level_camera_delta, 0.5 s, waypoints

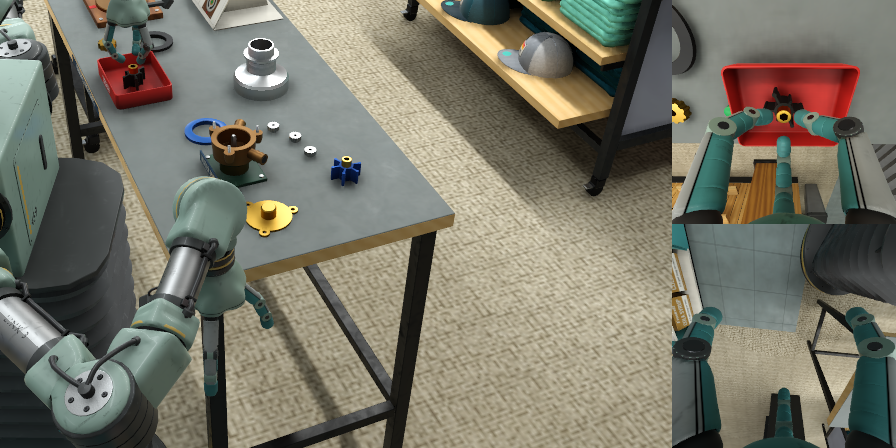R -118 972 894, 0 100 0, -3 0 100, 142, tips 0 -82 147, 71 41 147, -71 41 147. L -402 1084 1856, 1 100 0, 82 0 -57, 31, tips 0 22 146, 20 -11 146, -22 -13 146. Base. Camera 1162, 3 64 77, 100 -5 0

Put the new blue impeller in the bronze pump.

R500500500500500500500 L564437458500500500501t500501500i501499500m501501501 B500500500
